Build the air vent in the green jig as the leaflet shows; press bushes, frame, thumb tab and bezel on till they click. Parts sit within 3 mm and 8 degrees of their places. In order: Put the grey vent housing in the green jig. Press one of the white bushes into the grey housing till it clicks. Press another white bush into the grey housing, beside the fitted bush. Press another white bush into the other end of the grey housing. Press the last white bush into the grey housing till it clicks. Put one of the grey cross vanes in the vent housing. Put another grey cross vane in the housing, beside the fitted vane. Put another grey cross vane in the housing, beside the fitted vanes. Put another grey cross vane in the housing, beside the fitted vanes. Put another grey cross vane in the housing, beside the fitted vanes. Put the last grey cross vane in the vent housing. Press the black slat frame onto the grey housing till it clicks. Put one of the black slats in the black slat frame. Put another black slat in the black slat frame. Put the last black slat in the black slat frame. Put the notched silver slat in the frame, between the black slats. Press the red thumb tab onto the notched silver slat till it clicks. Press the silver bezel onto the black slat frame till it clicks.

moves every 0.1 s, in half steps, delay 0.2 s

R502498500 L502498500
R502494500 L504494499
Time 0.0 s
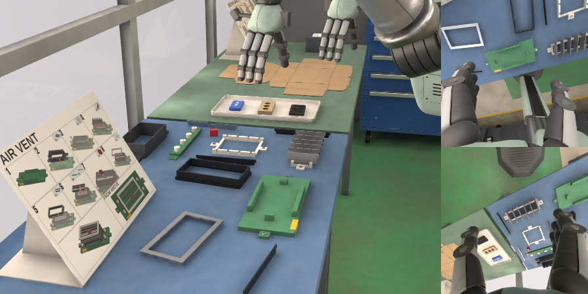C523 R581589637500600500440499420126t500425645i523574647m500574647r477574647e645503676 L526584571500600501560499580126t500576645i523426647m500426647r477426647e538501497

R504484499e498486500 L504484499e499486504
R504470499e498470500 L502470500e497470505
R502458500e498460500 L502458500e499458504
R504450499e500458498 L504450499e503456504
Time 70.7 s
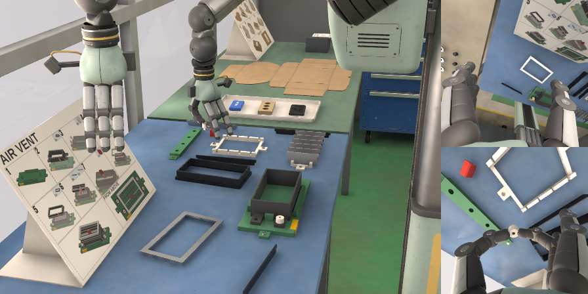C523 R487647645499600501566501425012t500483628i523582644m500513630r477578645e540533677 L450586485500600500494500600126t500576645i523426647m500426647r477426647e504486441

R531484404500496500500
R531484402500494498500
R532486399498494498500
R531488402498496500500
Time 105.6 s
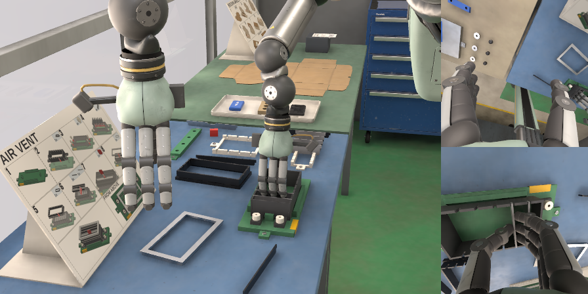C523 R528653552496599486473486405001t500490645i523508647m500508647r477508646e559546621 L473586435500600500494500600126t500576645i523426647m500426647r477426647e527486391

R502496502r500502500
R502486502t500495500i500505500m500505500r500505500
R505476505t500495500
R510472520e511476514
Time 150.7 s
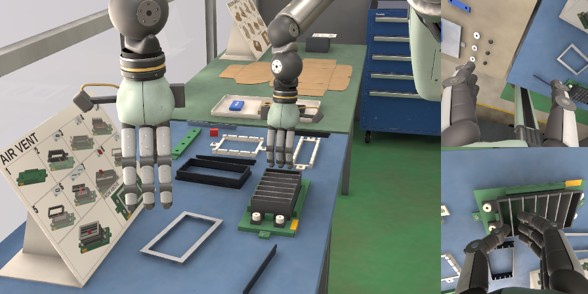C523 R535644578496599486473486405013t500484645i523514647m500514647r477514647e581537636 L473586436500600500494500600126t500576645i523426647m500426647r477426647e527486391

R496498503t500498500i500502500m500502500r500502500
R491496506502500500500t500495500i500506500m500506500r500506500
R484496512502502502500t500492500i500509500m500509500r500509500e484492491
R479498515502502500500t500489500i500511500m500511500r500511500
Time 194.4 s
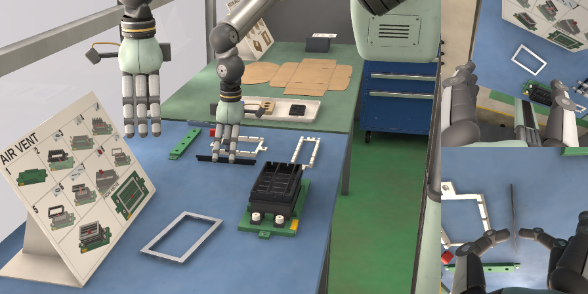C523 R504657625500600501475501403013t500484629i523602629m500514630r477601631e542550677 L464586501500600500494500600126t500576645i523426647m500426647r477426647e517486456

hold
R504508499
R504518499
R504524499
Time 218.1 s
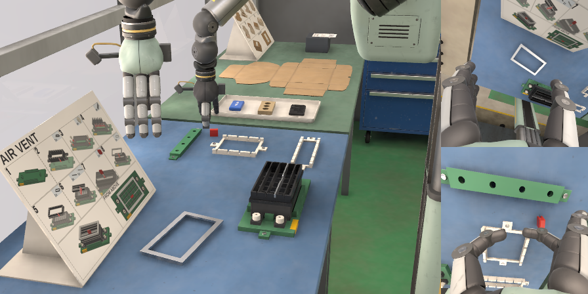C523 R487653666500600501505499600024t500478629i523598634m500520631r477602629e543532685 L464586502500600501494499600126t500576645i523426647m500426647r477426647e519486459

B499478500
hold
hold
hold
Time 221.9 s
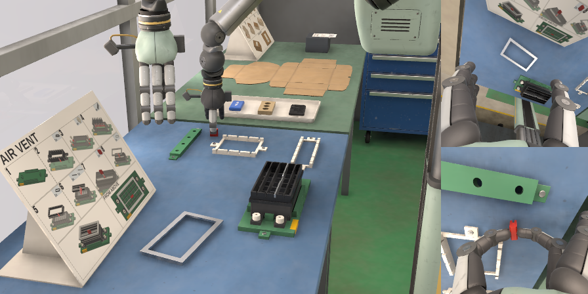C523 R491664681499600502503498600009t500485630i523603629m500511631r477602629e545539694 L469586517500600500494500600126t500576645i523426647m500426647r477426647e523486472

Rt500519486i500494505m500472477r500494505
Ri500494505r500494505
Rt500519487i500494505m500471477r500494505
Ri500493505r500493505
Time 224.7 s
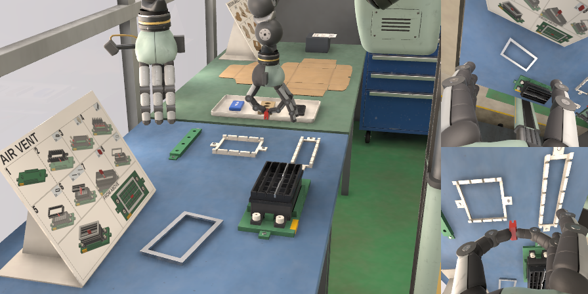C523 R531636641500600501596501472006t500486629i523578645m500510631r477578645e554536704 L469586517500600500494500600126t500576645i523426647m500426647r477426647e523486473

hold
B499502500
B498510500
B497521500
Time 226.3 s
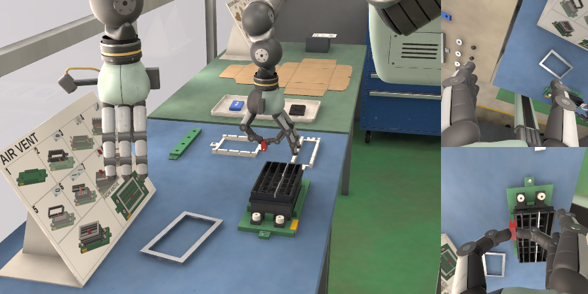C523 R525636581500600501596500472006t500486629i523578645m500510631r477578645e548536646 L462586456500600500494500600126t500576645i523426647m500426647r477426647e517486415

B496519500
hold
hold
hold
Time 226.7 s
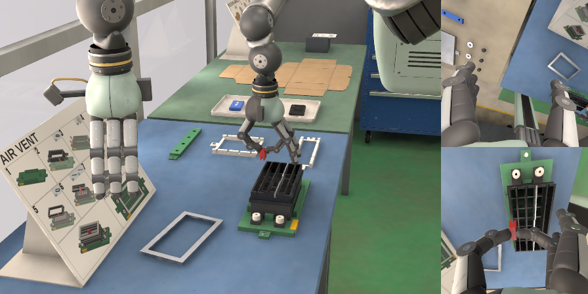C523 R523637569500600501596500472006t500486629i523578645m500510631r477578645e547536633 L461586444500600500494500600126t500576645i523426647m500426647r477426647e515485401

hold
hold
hold
hold
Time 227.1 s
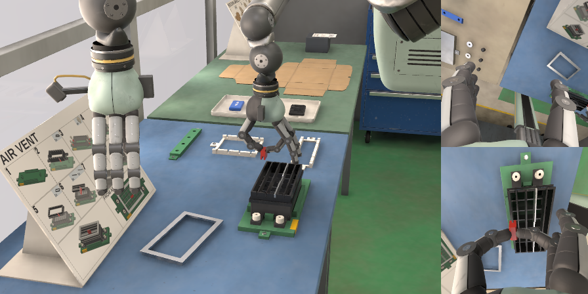C523 R524637571500600501596500472006t500486629i523578645m500510631r477578645e547536633 L462586446500600500494500600126t500576645i523426647m500426647r477426647e515486401

hold
hold
R511502496
R519508486t500519487m500471474e485492489
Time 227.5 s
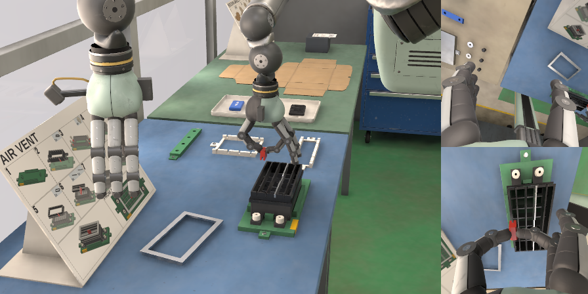C523 R524636570500600501596500472006t500486629i523578645m500510631r477578645e546536632 L461586445500600500494500600126t500576645i523426647m500426647r477426647e515486401

R530514475e477492480
R537518470e480506482
R539522469
R534520475
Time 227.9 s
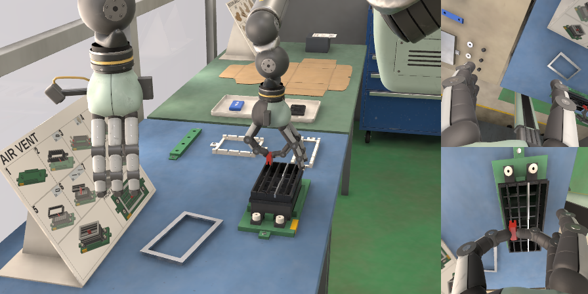C523 R528639566500600501596501472006t500486629i523578645m500510631r477578645e544535630 L461586445500600500494500600126t500576645i523426647m500426647r477426647e515486401

R523518485
R513516493
hold
hold
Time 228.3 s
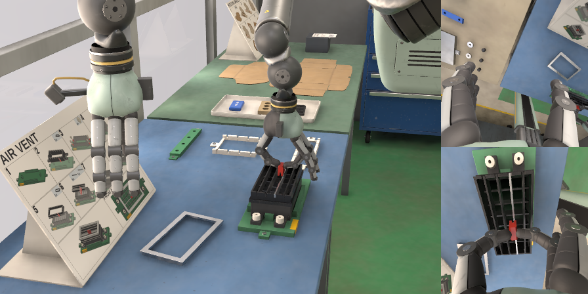C523 R534644561500600501596501472006t500486629i523578645m500510631r477578645e540540626 L461586445500600500494500600126t500576645i523426647m500426647r477426647e515486401

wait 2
R502500500
R500502500500498498500
R502506502
R502508502
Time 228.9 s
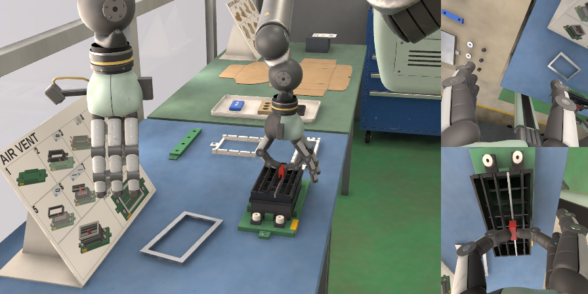C523 R534644561500600501596501472006t500486629i523578645m500510631r477578645e540541626 L461586445500600500494500600126t500576645i523426647m500426647r477426647e515486401

R502512502
R502514500
R502514500
R502510502
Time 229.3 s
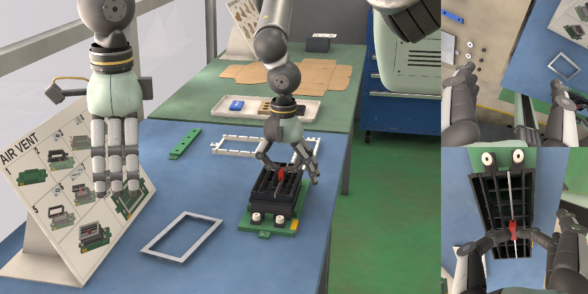C523 R534646561501600501596500473006t500486629i523578645m500510631r477578645e540542625 L461586445500600500494500600126t500576645i523426647m500426647r477426647e515486401

hold
hold
R502500502
hold
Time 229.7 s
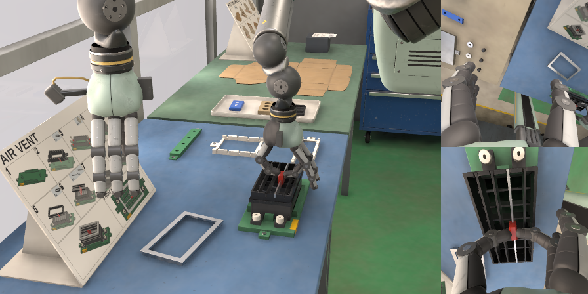C523 R534649561501600501596500473006t500486629i523578645m500510631r477578645e541544625 L461586445500600500494500600126t500576645i523426647m500426647r477426647e515486401

hold
hold
R502502500
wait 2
R502506500
R502510500
R502512500
R502516502
R502518502
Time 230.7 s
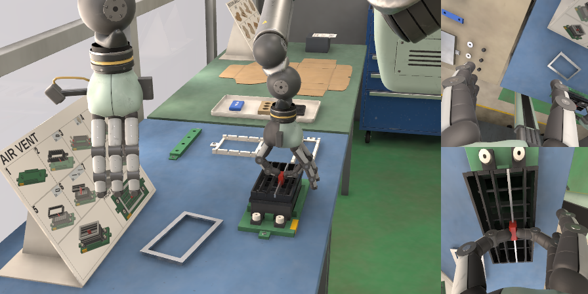C523 R534649561501600501596500473006t500486628i523578645m500510630r477578645e541544625 L462586445500600500494500600126t500576645i523426647m500426647r477426647e515486401

R502518502t500519487m500471477
hold
R504518501
hold
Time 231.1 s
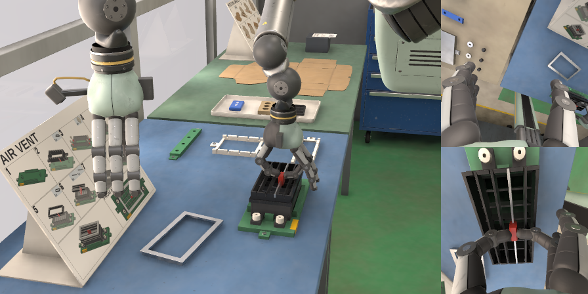C523 R534650561500600501596500473007t500486628i523578645m500511629r477578645e541544625 L462586445500600500494500600126t500576645i523426647m500426647r477426647e515486401

hold
R504512501
R504506501
R504502501
R502498502
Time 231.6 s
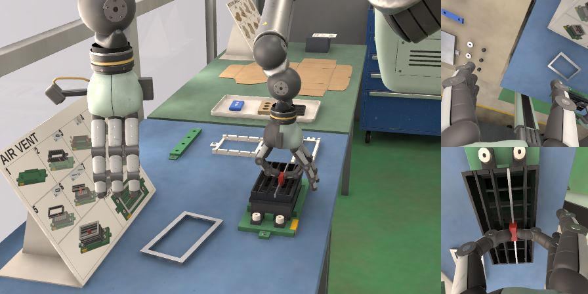C523 R534650561500600501596500473007t500486628i523578645m500511629r477578645e541545625 L462586445500600500494500600126t500576645i523426647m500426647r477426647e515486401

R502494502
R502494502
R502494500m500470475
R502494500
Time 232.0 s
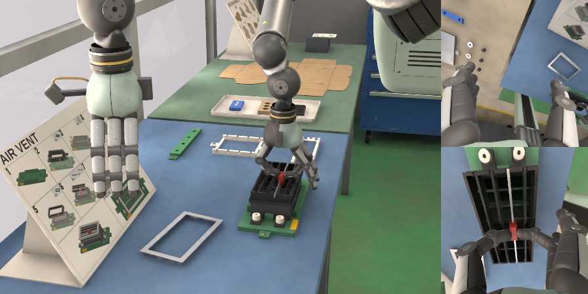C523 R534649561501600501596500473006t500487628i523578645m500510630r477578645e541544625 L461586445500600500494500600126t500576645i523426647m500426647r477426647e515486401

hold
hold
hold
R502504502
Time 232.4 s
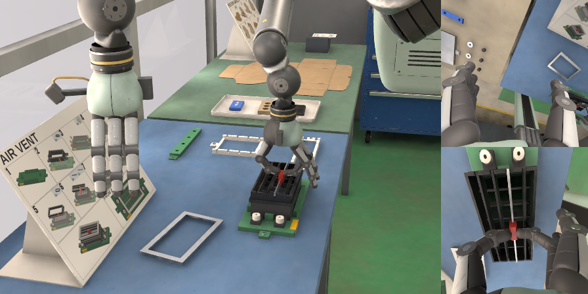C523 R534648561501600501596500473006t500487629i523578645m500510631r477578645e540544625 L461586445500600500494500600126t500576645i523426647m500426647r477426647e515486401

R502506502
R502506502
R502504502
hold
hold
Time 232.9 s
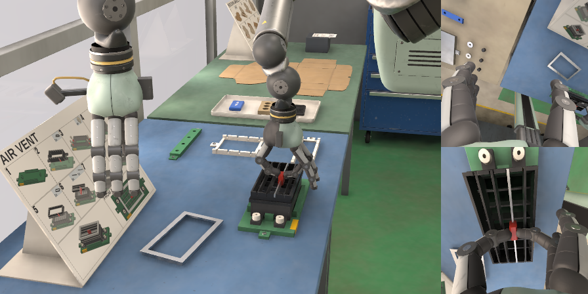C523 R534649561501600501596500473006t500487629i523578645m500510631r477578645e541544625 L461586445500600500494500600126t500576645i523426647m500426647r477426647e515486401

R502504502t500510494m500483489
Rt500500501m500499500
Rt500499500m500500501
Rt500499500m500501500
Rt500499500
R504502501t500498500m500501500
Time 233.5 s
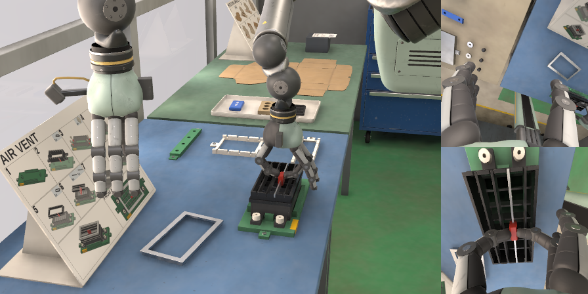C523 R533649561501600501596500473008t500485629i523578645m500511631r477578645e541544625 L461586445500600500494500600126t500576645i523426647m500426647r477426647e515486401

R504500501t500495500i500502499m500505500r500502499
R504496501t500491500i500513493m500510500r500512494
R502486502i500516491r500517491
R502476500t500497501i500516490m500504500r500516490
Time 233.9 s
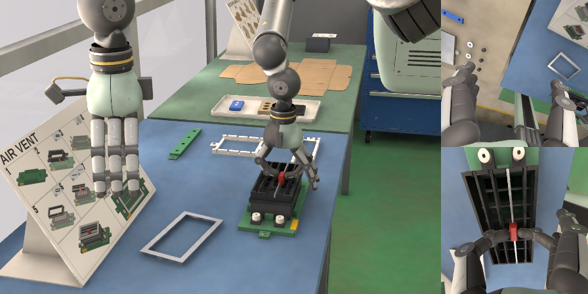C523 R534649561501600501596500473014t500482628i523579645m500514631r477579644e541545625 L461586445500600500494500600126t500576645i523426647m500426647r477426647e515486401

R502462500i500513491r500512491
R500450502i500509493r500508493e495458507
R500446502t500501500i500506495r500506495
R502448502e494452499
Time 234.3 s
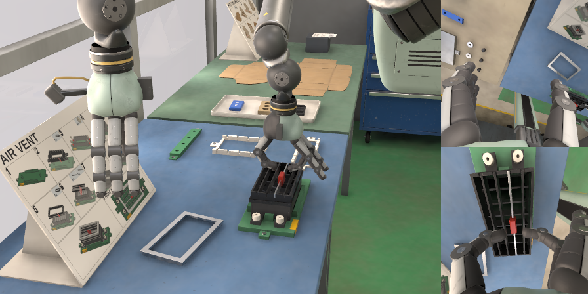C523 R534643561501600501596500473025t500478629i523598633m500520631r477598633e540542626 L461586445500600500494500600126t500576645i523426647m500426647r477426647e515486401

R504460501i500503497e493456497
R502470502e496464499
R502484502e497478496
Ri500503497
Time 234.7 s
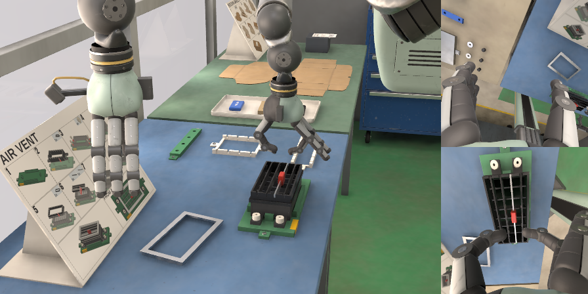C523 R533633561500600501596500473024t500478629i523600631m500520631r477602629e539531626 L461586445500600500494500600126t500576645i523426647m500426647r477426647e515486401

hold
hold
Rt500498502i500502498m500502502r500499501
Rt500487511i500496503m500513510r500492506
Rt500470518i500486510m500533517r500482513
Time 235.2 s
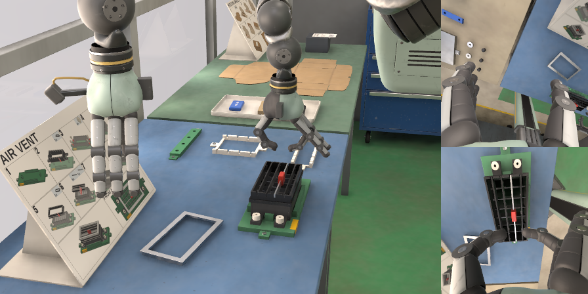C523 R533632561501600501596500473024t500478629i523600631m500520631r477602629e539528626 L461586445500600500494500600126t500576645i523426647m500426647r477426647e515486401

Rt500457514i500479512m500541513r500476514
Rt500459505i500485508m500535505r500479511
Rt500473499m500520500
Rt500485498i500495502m500513499
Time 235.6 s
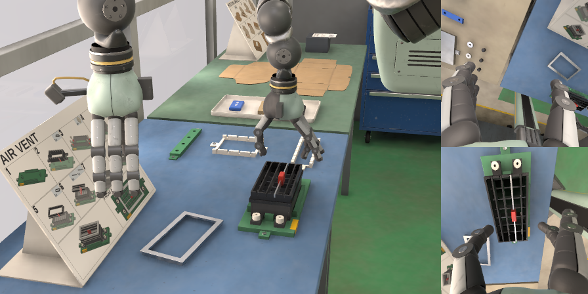C523 R533632561501600501596500473093t500445647i523582644m500556648r477583643e539528626 L461586445500600500494500600126t500576645i523426647m500426647r477426647e515486401

Ri500496501m500507499
Ri500497501
R500494498t500504499i500495500m500496499r500495500
R492486493t500505500i500495500m500495500
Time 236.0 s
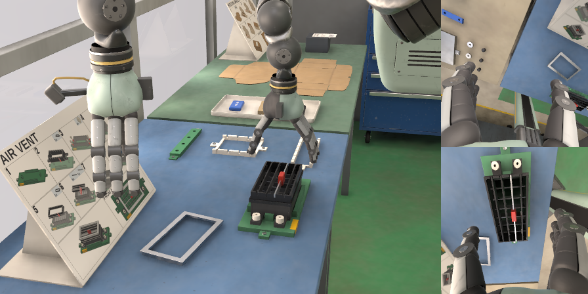C523 R533632561501600501596500473126t500425645i523574647m500574647r477574646e539528625 L461586445500600500494500600126t500576645i523426647m500426647r477426647e515486401

R479486486500502500500r500496500
R460496474500504500500t500502501r500498501
R441508463500506500500t500511503i500495502m500494502r500493502
R429520454500508500500t500500499i500501500m500501500r500499500
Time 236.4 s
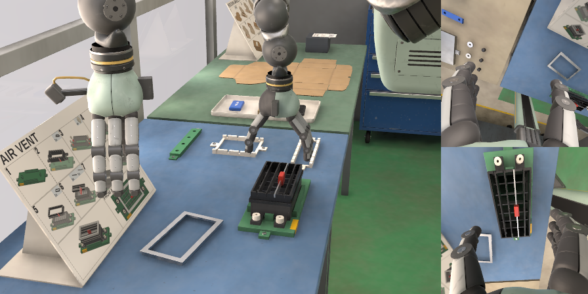C523 R529630558501600501596500472122t500429646i523569647m500569647r477569646e537527624 L462586445500600500494500600126t500576645i523426647m500426647r477426647e515486401

R424528450500508500500t500505502i500497501m500497501r500497501
R422532451498508502500t500496498i500502499m500502499r500503499
R424536450498508502500i500501499
R427538452500508502500
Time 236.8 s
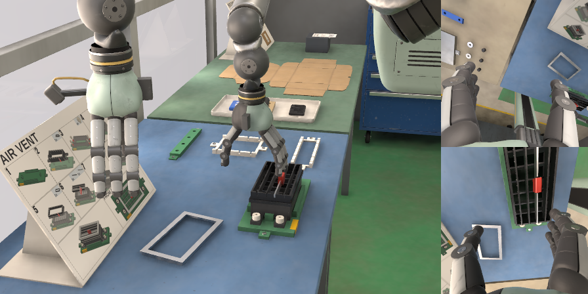C523 R513635548501600501594499466116t500433647i523567648m500567648r477566648e529530613 L461586445500600500494500600126t500576645i523426647m500426647r477426647e515486401

R427538454500508502500t500498499e473526430
R425542452498508502500e477526427
R429542455498506502500e481528426
R436540458500506502500
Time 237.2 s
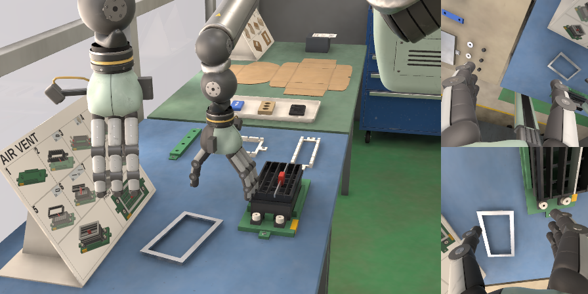C523 R496643537501600501592499460120t500431645i523568647m500568647r477568647e522536598 L461586445500600500494500600126t500576645i523426647m500426647r477426647e515486401

R448534466500506502500
R457530472498506502500
R469524480
R481518488
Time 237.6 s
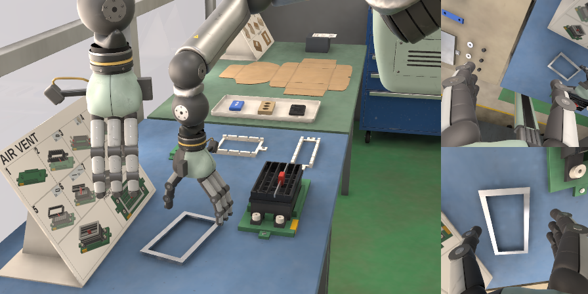C523 R482652529501600501590500456121t500430645i523568647m500568647r477568647e519543582 L461586445500600500494500600126t500576645i523426647m500426647r477426647e515486401

R491510496500502502500
hold
hold
R504498501
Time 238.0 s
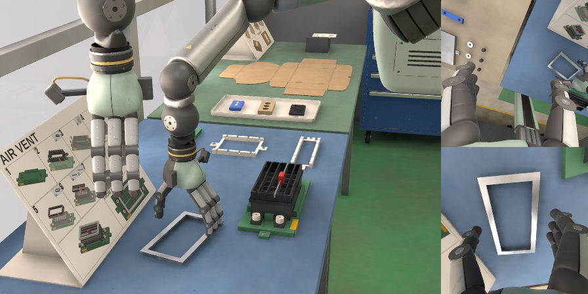C523 R477656526500600500589500455121t500430645i523568647m500568647r477568647e518546575 L461586445500600500494500600126t500576645i523426647m500426647r477426647e515486401

hold
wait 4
R501506494
R498514488
R498524490500498500500
